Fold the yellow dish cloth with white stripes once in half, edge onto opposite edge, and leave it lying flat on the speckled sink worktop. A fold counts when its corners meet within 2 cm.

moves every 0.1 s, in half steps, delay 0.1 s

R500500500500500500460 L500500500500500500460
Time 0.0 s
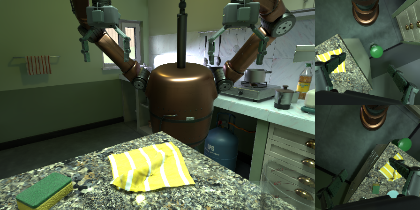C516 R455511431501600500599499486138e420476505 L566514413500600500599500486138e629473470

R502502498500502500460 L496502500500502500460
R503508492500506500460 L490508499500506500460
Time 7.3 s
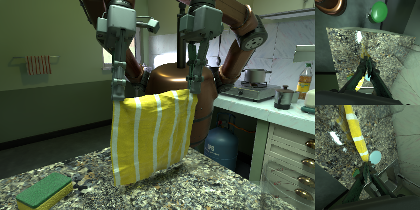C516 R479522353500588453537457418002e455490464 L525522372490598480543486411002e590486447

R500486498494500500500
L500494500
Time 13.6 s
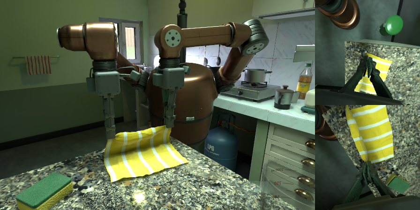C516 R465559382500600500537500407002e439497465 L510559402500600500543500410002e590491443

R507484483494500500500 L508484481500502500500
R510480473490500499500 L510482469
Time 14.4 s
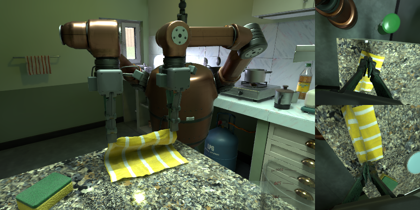C516 R469559372500599489537489408002e443498462 L513559390500600501540501409002e587496440

R511536467486500501500 L509538461
R510538469486500501500 L509540463498504500500
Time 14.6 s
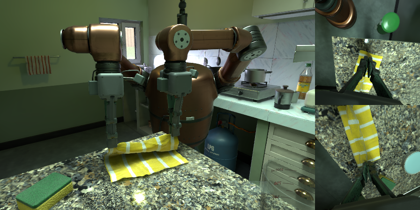C516 R469561369500599486537487408002e443499462 L514562388500600500540500408002e587497439

R510538471486498501500 L509538467
R510534475488498499500 L508538471500504500500
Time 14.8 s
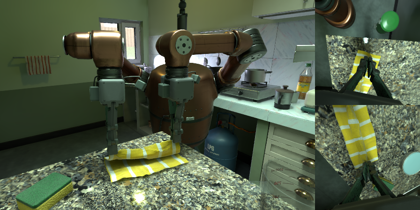C516 R470565366500598482537483409002e442500461 L515565384500600500540500408002e587500438

R508532479490498499500 L510534475
R507526483494500500500 L508528479e498516494
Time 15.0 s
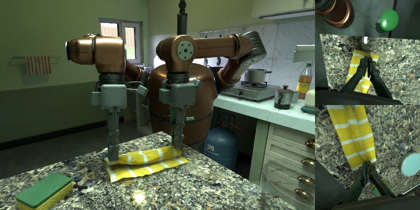C516 R471568364500598478538480410002e442501461 L515569382500600500538500408002e586502436

R505520486 L507518485e498504500
R505510492 L503510492e500504500
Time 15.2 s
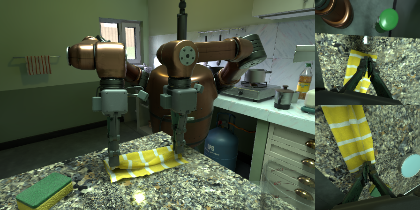C516 R472571362500597476538478410002e442502460 L516571379500600500538500407002e586504435

R502504496 L502504496
hold
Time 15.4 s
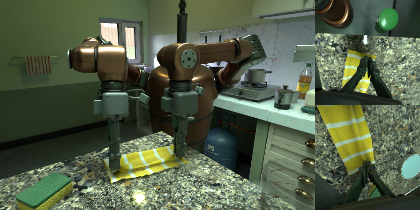C516 R472572361500597476538478410002e443503459 L517573378500600500538500407002e586505435

hold
hold
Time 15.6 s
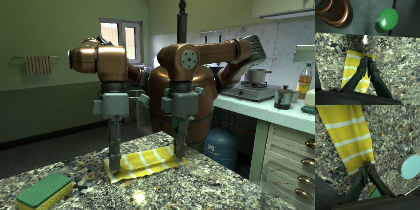C516 R472572361500597476538478410002e443503459 L517573378500600500538500407002e586505435

hold
hold
R500498498500500500517 L500498498500500500517
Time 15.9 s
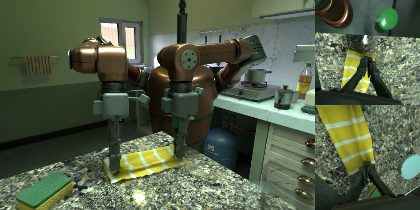C516 R472572361500597476538477410002e443503459 L517573378500600500538500407002e586505435

R500496498500500500527 L502496496500500500527
R502492496 L502494494
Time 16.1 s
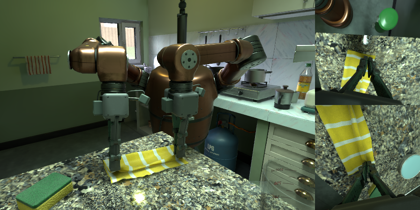C516 R472572361500597476538477410010e443504459 L517573378500600500538500407010e586505435

R504492494 L502496494
R507492490 L505496490
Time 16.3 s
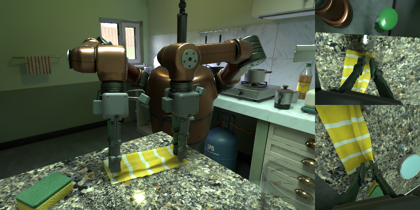C516 R472571360500597476538477410027e443504459 L517572377500600500538500408026e585505435

R507494487 L507498488
L505498488
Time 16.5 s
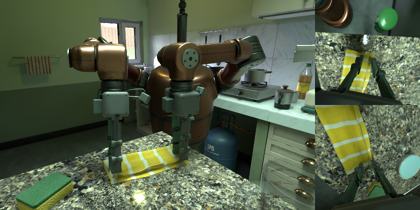C516 R473571359500597476538478410030e445504458 L518572376500600500538500407030e585506435

hold
hold
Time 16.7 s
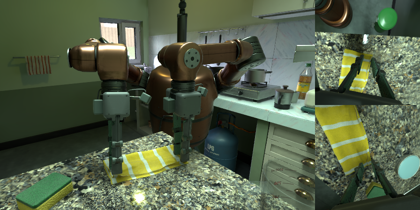C516 R473571359500597476538478410030e445505457 L518572375500600500538500407030e585506435

L500498502
hold
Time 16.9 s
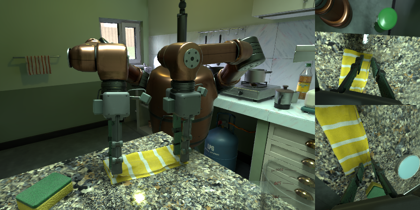C516 R473571359500597476538478410030e445505457 L518572375500600500538500407030e585506435

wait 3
L502498502
hold
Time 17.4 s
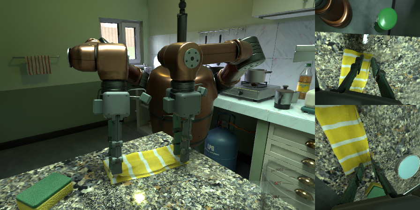C516 R473571359500597476538478410030e445505457 L518572376500600500538500407030e585506435

hold
hold
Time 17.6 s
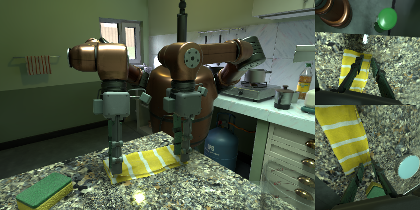C516 R473571359500597476538478410030e445505457 L518572376500600500538500407030e585506435

R503502486500500500490 L495502512494500500483
R506506474 L492506521492500497500
R508512473 L492512525492500497500
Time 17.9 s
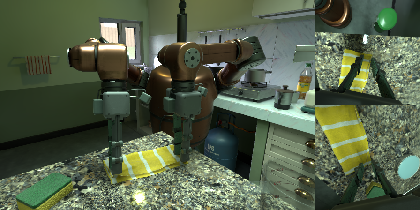C516 R473571358500597476538477410028e446505457 L518572376500600500538500407029e585506435

R506514480 L497516518e508490505
R501516486 L499520510
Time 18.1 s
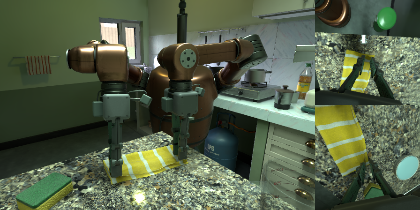C516 R474571355500597476538478410020e448508455 L517573378501600497538497407016e587504435

R501514490 L498518504500500500511
R503512492 L500512500
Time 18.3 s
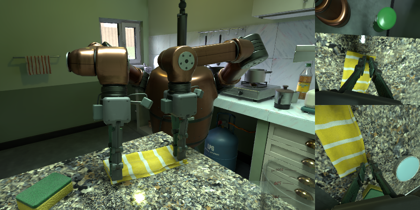C516 R474573354500597476538478410020e450510453 L517575379502600496538496408013e587504436

R504512496 L502504494500500500520
R502508498 L505502492
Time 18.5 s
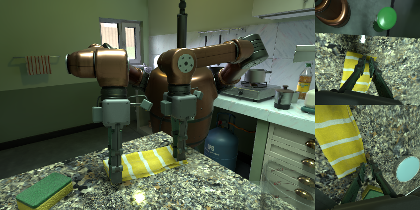C516 R474574353500597476538478410020e450511453 L517576379502600496538496408018e587504435

L505502490
L505504490502500500500
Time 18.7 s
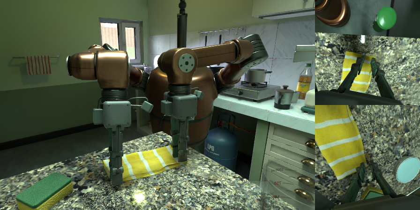C516 R474575353500597476538478410020e450511453 L517576378501600496538496408031e587504435

L505504490504500502500
L502504494508500503500
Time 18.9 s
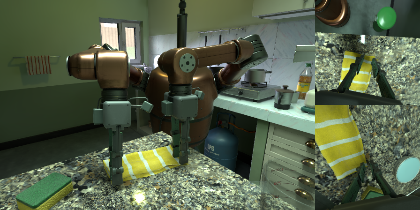C516 R474575353500597476538477410020e450511453 L517575378501600496538496408032e587505435

L502506496510500505500
L500506498508500503500
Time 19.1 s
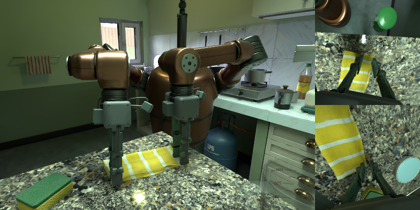C516 R474575353500597476538477410020e450511453 L518575377500600499538499408033e586506434

hold
hold
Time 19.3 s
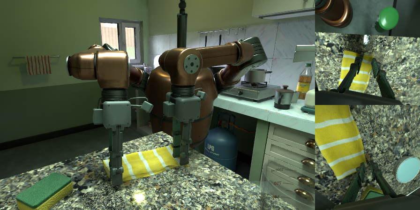C516 R474575353500597476538477410020e450511453 L518576377499600501538501408032e586507434

hold
R500486502 L504486502
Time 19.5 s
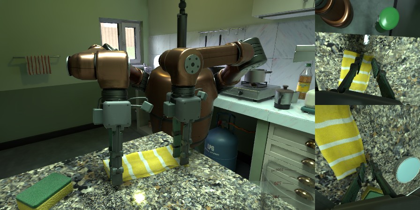C516 R474575353500597476538477410020e450511453 L518576377499600501538502408032e586507434

R497466508 L507464511
R490436527 L526434530e536456521
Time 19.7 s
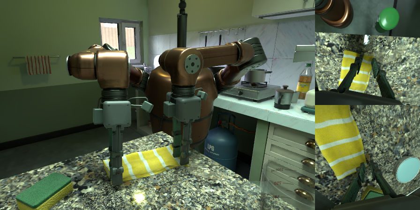C516 R474574353500597476538478410020e450511453 L518575377499600502538502408033e586507434

R482414551 L544412558e564436531
R474408578e447418566 L566410581e595426539
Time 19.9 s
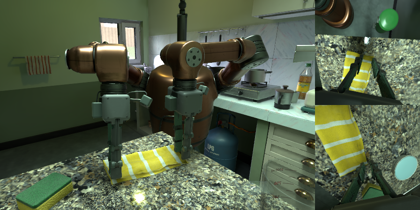C516 R474569355500597476538478410020e449509454 L520570379499600502538502408033e588505435

R469420594e434418579 L577422596e609434545
R466434598e431428583 L579438596e611444547
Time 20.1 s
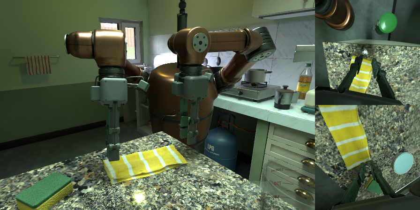C516 R471559364500597475538477410020e442498463 L527560388499600501538501408033e600495440

R467444592e438444577 L573446592e599456546
R475452570 L557454571e571468538
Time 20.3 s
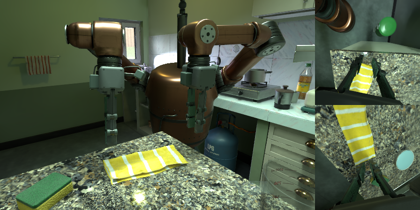C516 R468554372500597475538477410020e436492470 L534555396499600501538501408033e609491445

R482466549 L540466549
R492482523 L520482524
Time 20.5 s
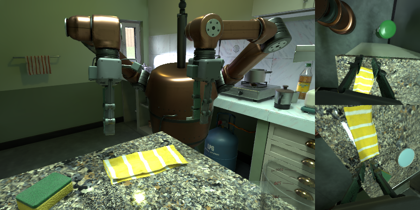C516 R466551376500597475538477411020e434491473 L537552401499600501538501408033e613489446

hold
R500498502 L502498502
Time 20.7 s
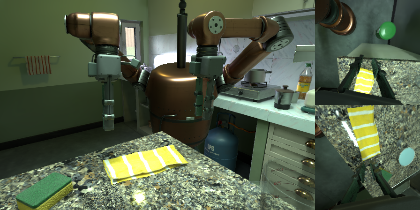C516 R465550378500597475538477410020e433489475 L539551402499600501538501408033e616488448

hold
hold
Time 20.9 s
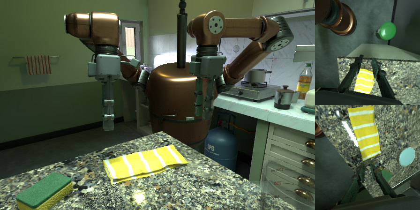C516 R465550378500597476538477410020e433489475 L539551402499600501538502408033e616488448

hold
hold
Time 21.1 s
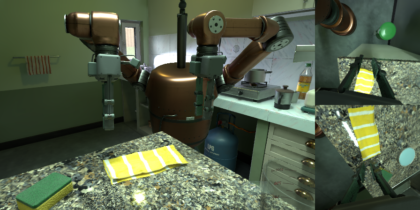C516 R466550378500597476538477410020e433489475 L539551403499600502538502408033e616488448

hold
hold
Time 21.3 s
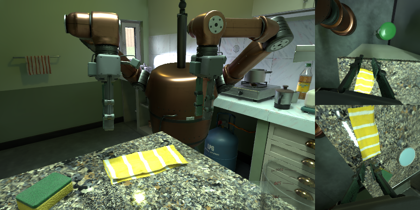C516 R466550378500597476538478410020e433489475 L539551402499600502538502408033e616488448

L500500500
hold
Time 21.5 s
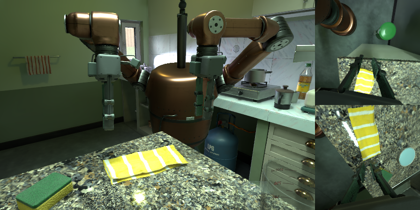C516 R466550378500597476538478410020e433489475 L539551402499600502538502408033e616488448

hold
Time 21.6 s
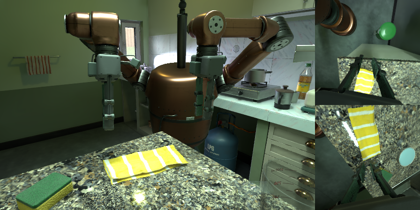C516 R466550378500597476538478410020e433489475 L539551402499600502538502408033e615488448

L500500502
L500500502
done
